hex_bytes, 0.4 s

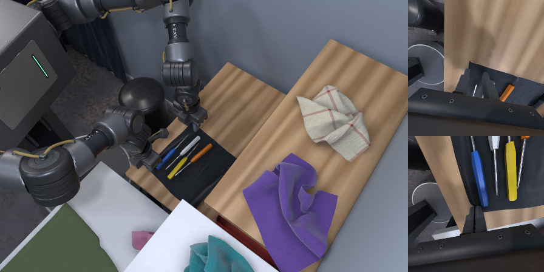R -210 1029 432, 2 100 -2, 78 -3 -63, 2. L -70 1017 582, 1 100 0, 77 -1 -64, 28. Base. Camera 1842, -2 88 47, 100 3 0

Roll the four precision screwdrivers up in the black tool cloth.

800800800800800800F987F58098688267F9800BED800800800
